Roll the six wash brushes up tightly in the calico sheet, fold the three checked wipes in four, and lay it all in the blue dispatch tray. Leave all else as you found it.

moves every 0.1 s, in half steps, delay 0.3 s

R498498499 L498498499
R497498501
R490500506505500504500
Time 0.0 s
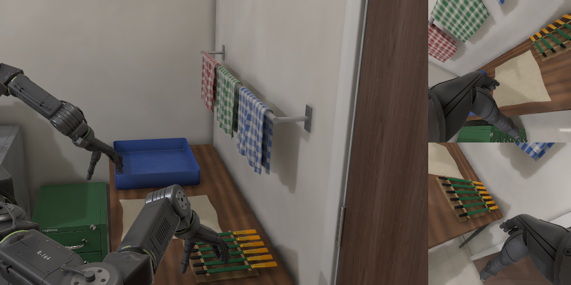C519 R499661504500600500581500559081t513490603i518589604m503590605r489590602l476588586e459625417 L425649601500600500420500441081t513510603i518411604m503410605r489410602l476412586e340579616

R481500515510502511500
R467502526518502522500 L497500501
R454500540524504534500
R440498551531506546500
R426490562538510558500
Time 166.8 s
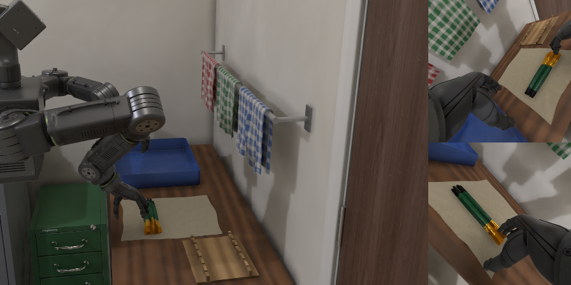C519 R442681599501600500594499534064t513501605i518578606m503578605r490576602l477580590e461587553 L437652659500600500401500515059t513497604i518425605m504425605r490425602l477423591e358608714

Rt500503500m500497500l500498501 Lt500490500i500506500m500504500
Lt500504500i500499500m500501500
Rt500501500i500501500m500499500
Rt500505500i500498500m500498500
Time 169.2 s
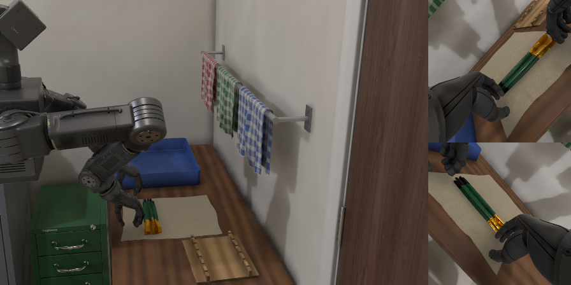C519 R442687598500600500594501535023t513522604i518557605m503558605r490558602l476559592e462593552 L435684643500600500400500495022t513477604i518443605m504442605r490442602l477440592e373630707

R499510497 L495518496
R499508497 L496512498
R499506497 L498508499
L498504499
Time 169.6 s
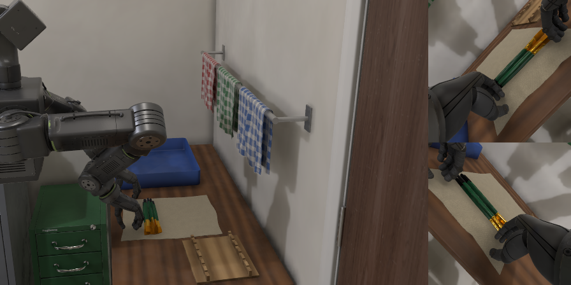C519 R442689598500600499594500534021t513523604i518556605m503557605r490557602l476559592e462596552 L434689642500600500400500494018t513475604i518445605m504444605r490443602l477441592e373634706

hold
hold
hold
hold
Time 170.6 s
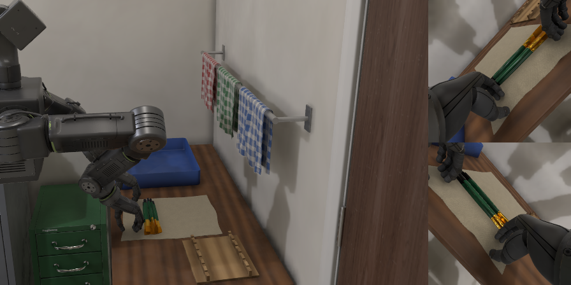C519 R442691598500600500594501535022t513522604i518556605m503557605r490557602l476559592e462598552 L434692642500600500400500494022t512478605i518444605m504443606r490443602l477441592e372635706

L496506498
hold
R498502499
Rt500502500i500499500m500498500r500498500l501498500 L498504499t501499500r500503500l500503500
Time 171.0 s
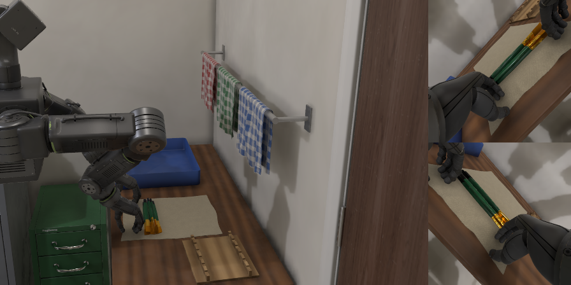C519 R442692598500600500594500535022t513522604i518556605m503557605r490557602l476559592e462599552 L434693642500600500400500494022t512478605i518444605m504443605r490443602l477441592e372636705

R500502500t500505499i500497499m500498499 Lt501493498i500503499m500502499r500506500l500506500
R503500499t500502500i500497500m500497500r500497500l500497500 L501504498t502485496i500507498m500504499
R503500499t500505499i500497499m500498499l500497500 Lt503476491i500513496m500507498
R503500499t501513496i500493498m500496499r500496500l500496500 L503502499t504471485i499517494m500508497
R503498499t500502500i500498500m500497500r500497500 Lt503476486i499515494m500508497r500502500l500502500
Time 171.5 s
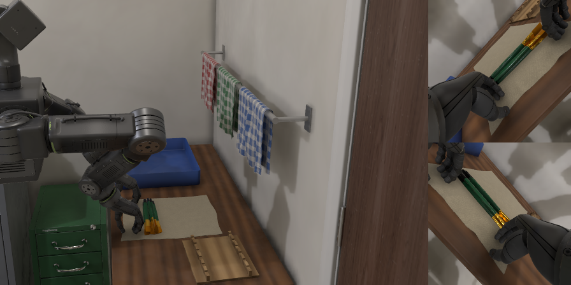C519 R442693598500600500594500534019t513524604i517555605m503555605r490556602l477558592e462600552 L434693642500600500400500494020t512476604i518444605m504444605r490446602l476444592e372636705

R503498499t501505499i500498500m500498500r500496500l500497500 L503500499i499515494m500506498
R504498500t499494503i500502502m500499501 L504502497t504479487i500517494m500505499r500503500l500503500
Rt499499502i500498501m500496501r500497500l500497500 Lt504479487i500518493m500506499r500503500l500503500
R504500502t499500501 L504504497t504478486i499519492m500507498r500503500
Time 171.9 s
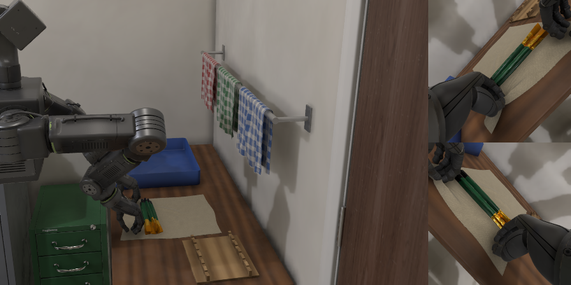C519 R442693598500600500594501535006t513532602i517549604m503552604r490552602l477554592e462600552 L434693642500600500400500494000t513459599i517450603m504452602r490449602l476448592e372636705

Rt501508498i500495499m500497499r500495500l500494500 Lt503477485m501507497r500503500l501503500
R503500499t500503500i500497500m500497500r500497500l500497500 L503504499i496519492m501507497r500503500
R503500499t500503501i500495500m500495500r500495500l500495500 L502504501i500520491l500502500
R503502499t500501501i500496500 L502504501t505477485
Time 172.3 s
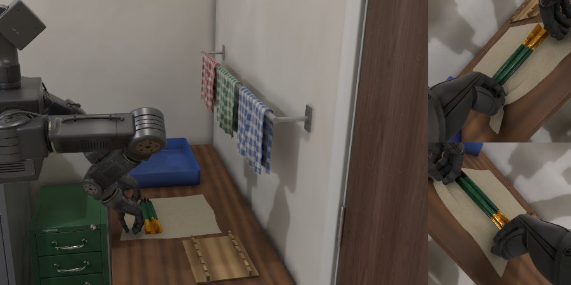C519 R443693598500600500594501535007t512530605i518549606m503548606r490549602l477551592e462599551 L435693642500600499400500494000t514458599i520451604m503454603r490453602l476451592e373636705

R500504500t500504500i500496500m500498500r500497500 L500502500502500501500i498520491m500508496l500501500
Rt502517493i499490496m500495497 Lt505476484
R500504500t504530483i498483492m501491495r500495500l501495500 L500504500r500501500l500501500
Rt506536475i498478488m501489494 Li500521490m502509496l500501500
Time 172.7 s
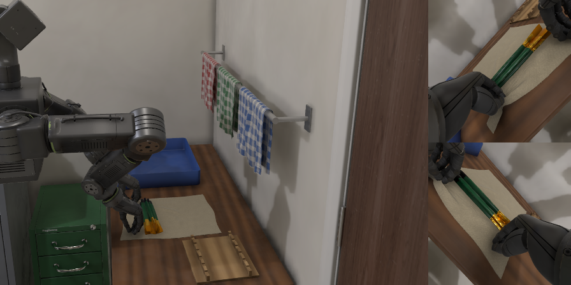C519 R443693598500600500594500534000t513534605i518544606m503544606r490543602l476545592e462599551 L435693642500600499400500494000t512458600i517451604m503453604r490456602l477454592e373636705

Rt507533477
Rm500489494 Li500522490m501509496
Rt507530479
Lt506475483l500501500
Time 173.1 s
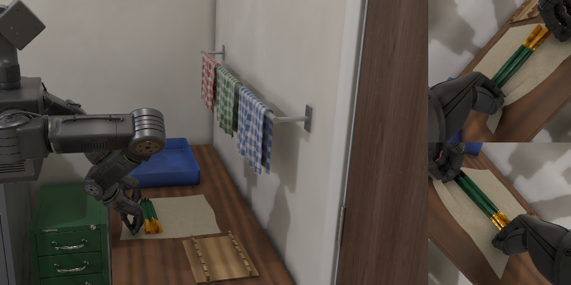C519 R444693598500600500594500534000t512541602i518541605m504542605r489539603l477541592e462600551 L436693642500600500400500494000t512457600i517451605m503453604r490456602l477455592e373636705

Lm501510495r500501500
hold
hold
hold
Li499522489
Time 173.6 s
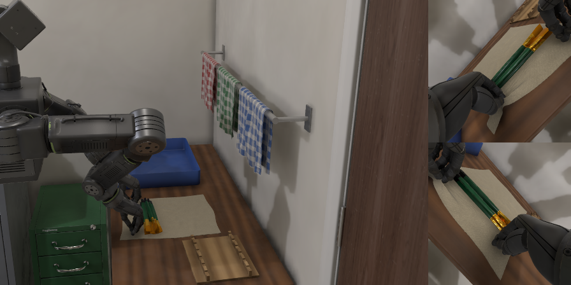C519 R444693598500600500594500534000t511542602i518540605m504542604r490538602l477540592e462600551 L436693642500600500400500494000t512458600i517451605m503453605r490457602l477456592e373636705

R498500499
Re503508493 L498504499
R497498496
R497494496e503514479
R497490496e504510478
R498488499501502498500
R498486499t507529480i498482490r500501500
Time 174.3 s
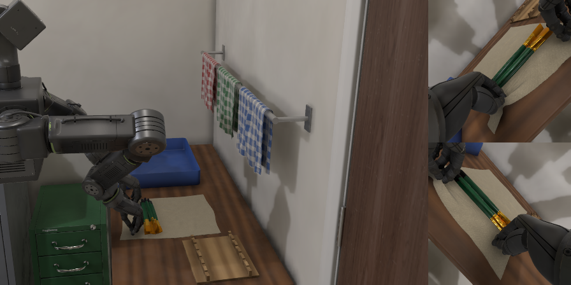C519 R444693598500600499594501534000t511542602i518540605m504542605r490538602l477540592e463601550 L436693642500600500400500494000t513458600i519452605m504453605r490458602l477456592e373636705

R498488499501504498500t505519488i498489494m500494497r500504500l499504500
R496490498502504496500t503503498i499499498m500500499r500507500l499505500
Rt501485502i500512502m500509501r500511500l499514500
R495498497502502496500t500489502i500507502m500505501r500506500l499506500e497498516
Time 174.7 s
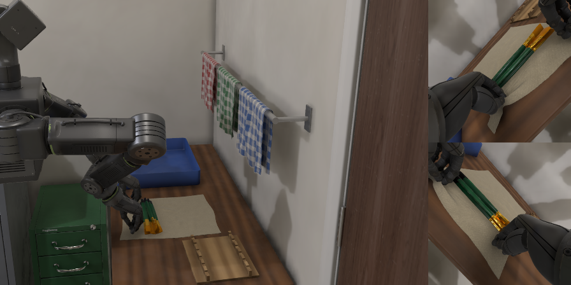C519 R443692598500600500594500534000t511542602i518540605m504542605r490538602l477540592e463602548 L436693642500600500400500494000t513458600i519452605m504453605r490458602l477456592e373636705

R496500498502502496500t500486502i501509501m500508501r500508500l500507500e494488526
R496500498503504495500t500494501i500503500m500503500r500503500l501503500e494480535
R496500498503504495500t500491501i499507500m500508500r500508500l501507500e492476540
R496498498503504495500t501497501i499503500m500503500r500503500l501503500e488478543
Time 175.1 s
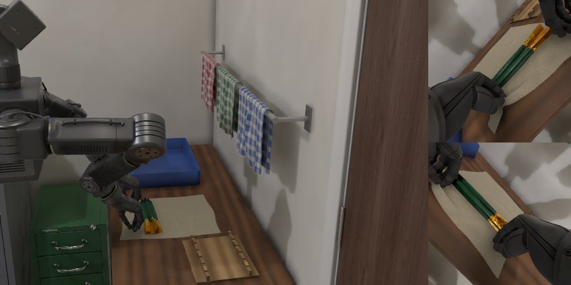C519 R443690598502600500595498532002t512534603i518548606m503548605r490548602l476550592e463602549 L436693642500600500400500494000t513458600i519452605m504453605r490458602l477456592e373636705

R496500498500504496500t501493500i499506499m500507500r500507500l500507500e490478540
R496500498500504496500t501490500i500510499m500510500r500510500l500510500e490484535
Rl500510500e493488523
R498500499i500506500
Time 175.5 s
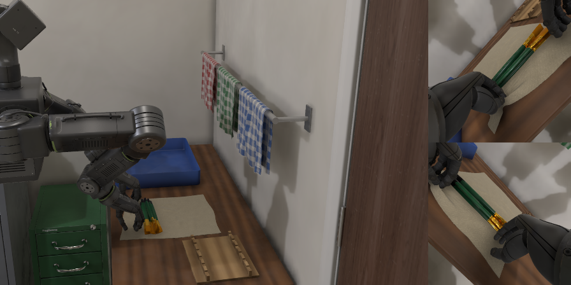C519 R443691598505600502595495530018t512524604i518554606m503554605r489554602l477555592e462598555 L436693642500600500400500494000t513458600i519452605m504453605r490458602l477456592e373636705

hold
hold
hold
hold
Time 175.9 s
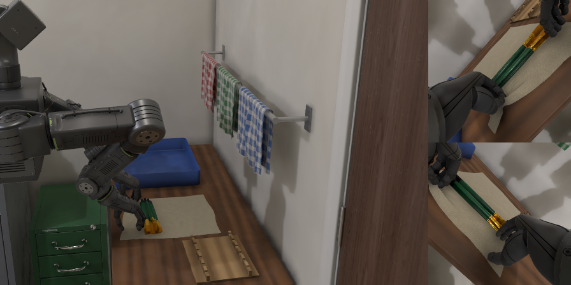C519 R442691598506600502596493529036t513515604i518564605m503564605r489564602l477566592e460596559 L436693642500600500400500494000t513458600i519452605m504453605r490458602l477456592e373636705

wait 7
R499502497
R499506497
R499510497
R500514500
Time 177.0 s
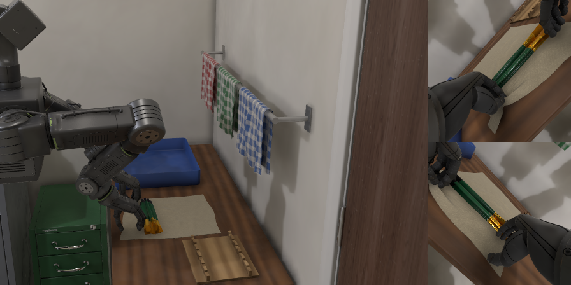C519 R442691598506600502596493529037t513515604i518564605m503564605r489564602l477566592e460596559 L436693642500600500400500494000t513458600i519452605m504453605r490458602l477456592e373636705

R500514500
R500510500
R499508497
R501506498
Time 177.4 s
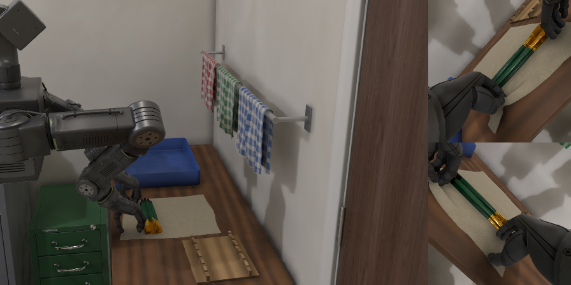C519 R443692598506600501596493529037t513515604i518564605m503564605r489564602l477566592e460598560 L436693642500600500400500494000t513458600i519452605m504453605r490458602l477456592e373636705

R501504498
hold
Rt501501501i500499500m500499500r500496500l500497500
R501502498t501508499i500496499m500497499r500494500l500494500
Rt502517497i500491499m500495499
Rt502522494i499489498m500494498r500497500l500496500
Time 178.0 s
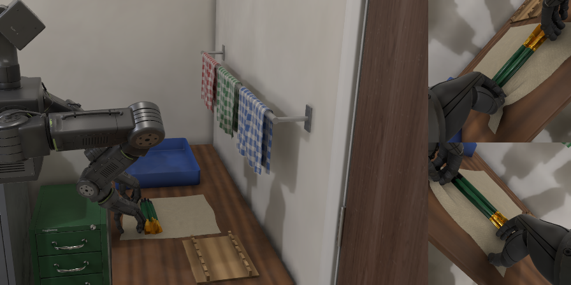C519 R442693599506600501596494529037t512515604i518564605m503564605r489564602l477566592e460598559 L436693642500600500400500494000t513458600i519452605m504453605r490458602l477456592e373636705

R503502499t502518495i499490498m500494499r500497500l500497500
Rt501511496i500492498m500494499r500496500l500496500
Rt500500501i500498500m500496500r500495500l500495500
R501502498t499494503i500501501r500495500l500495500
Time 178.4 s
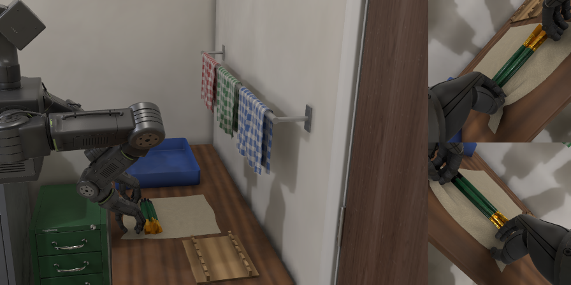C519 R443693599506600501596494529016t514530602i518556604m503560604r489558602l477560592e460599560 L436693642500600500400500494000t513458600i519452605m504453605r490458602l477456592e373636705

R501504498t499492504i500503502m500500501r500496500l500496500
R501506498t499493503m500500501r500497500l500497500
Rr500498500
R499506497t499495502r500498500l501498500
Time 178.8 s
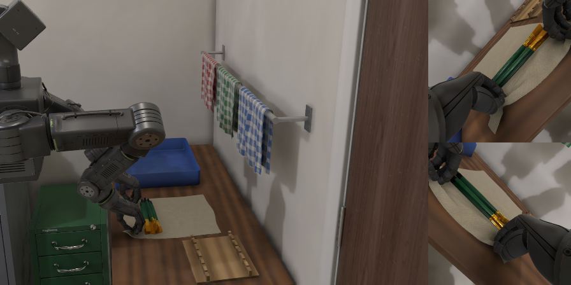C519 R443693599506600502596493529004t514536600i517550603m503554604r489553602l476555592e460599560 L436693642500600500400500494000t513458600i519452605m504453605r490458602l477456592e373636705

Rr500499500
R499504497t499493502i500503501m500501501r500502500l500502500
R501504498t499490502i500505501m500503501r500506500l500506500
Rt499489502i500506501m500504501r500508500l500507500
R499504497t499488502i501506501l500506500
Rt499488503i501505501m500503501
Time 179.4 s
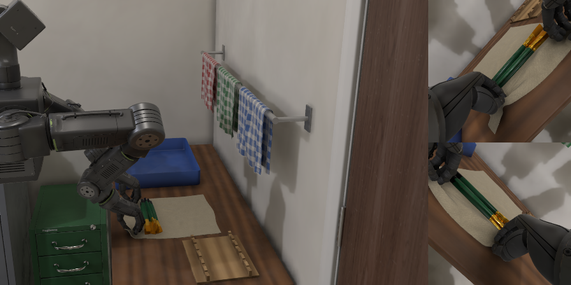C519 R443693599507600502596493529008t514532602i517551604m503554604r489550602l477551592e460599559 L436693642500600500400500494000t513458600i519452605m504453605r490458602l477456592e373636705

Rt499495502i501500500m501500500r500496500l500496500
R499504497t500502500i500496499m500498499r500493500l500493500
Rt501508498i499492498m500496499
R501504498t501509497i499493498m500496499
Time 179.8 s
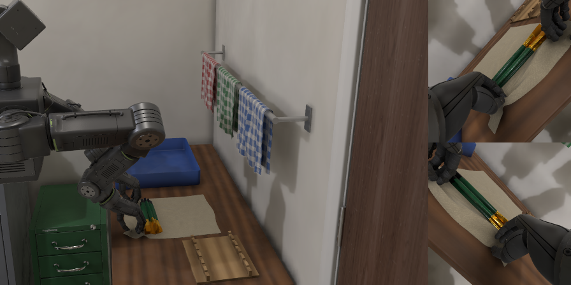C519 R443693599507600502596493529016t513528603i518557605m503557605r489558602l477559592e460599559 L436693642500600500400500494000t513458600i519452605m504453605r490458602l477456592e373636705

Rt501514495i499492498m500495499
Rt502518492i500490497m500494498r500499500l500499500
R499502497t501513494i500492497
Rt501510496i500492498m500497500r500498500l500498500
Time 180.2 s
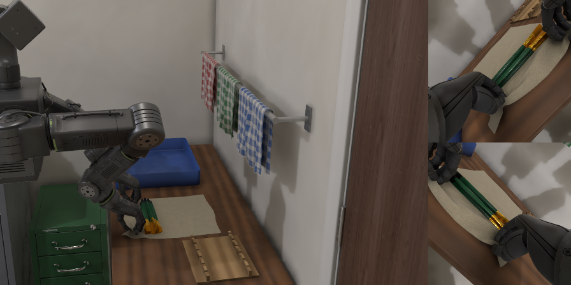C519 R443694599506600502596493529006t514534602i517551604m503554604r489551602l477552592e460599559 L436693642500600500400500494000t513457600i519452605m504453605r490458602l477456592e373636705

R501504498t500505498i500494499m500500501r500497500l500498500
Rt500501500i500496499m500501501l500498500
Rt499499501i500497500m500501501r500497500l500498500
Rt499497501i500499500m500501501
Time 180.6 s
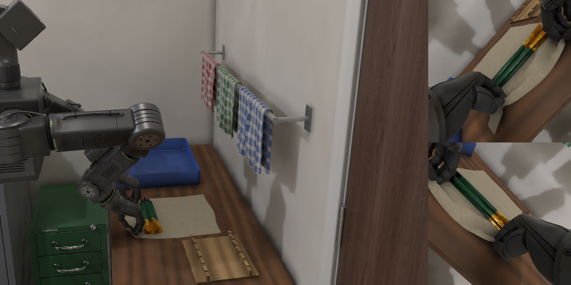C519 R444694599507600502596493529000t514538601i517550604m503548603r489550602l477551592e460599559 L436693642500600500400500494000t513457600i519452605m504453605r490458602l477456592e373636705

Rt500501500i500498500
Rl500499500
R501504498t501507498i500496499m500499500
Rt502516493i499491497m500496499
R503502499t504526485i499485493m500493497
Rt505529482i499482492m500493497r500499500l501499500
R503504499t505529481m501493497
Rt505529481i500480491r500498500l500498500
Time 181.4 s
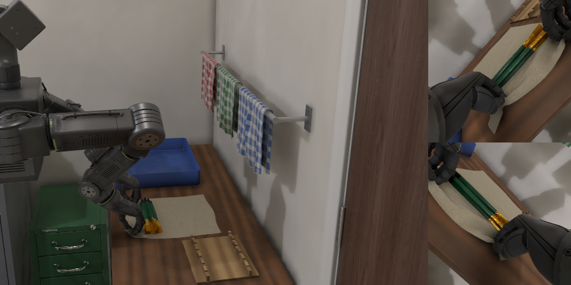C519 R444693599507600502596493529000t513536602i517548604m503547604r489546602l476548592e461599559 L436693642500600500400500494000t513457600i519452605m504453605r490458602l477456592e373636705

Rt505529481m501494497
Rm500493497
R499504497r500499500l500499500
Ri499479491
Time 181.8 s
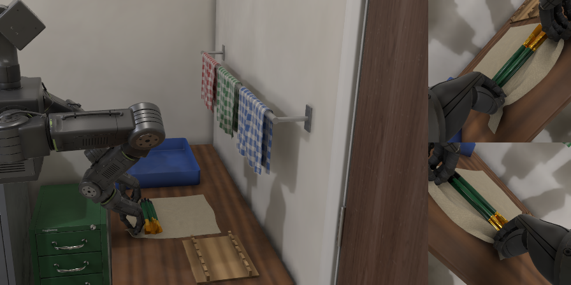C519 R444693599507600502596493529000t514539602i518548604m504545603r489545602l477546592e461599559 L436693642500600500400500494000t513458600i519452605m504453605r490458602l477456592e373636705

Rt505529480i499479490r500499500l500499500
Rt505530480m501493497
Ri498479490r500499500l500499500
Rm501492496
hold
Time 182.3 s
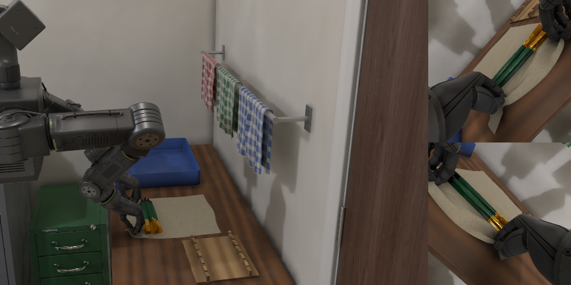C519 R444693599507600502596493529000t513539602i518548605m503544603r489543602l476545592e461598559 L436693642500600500400500494000t513458600i519452605m504453605r490458602l477456592e373636705

R499504497
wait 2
R499502497e502510492
R499500497e504510487 L498500499
R501496498 L499496497
R501492498 L501492498
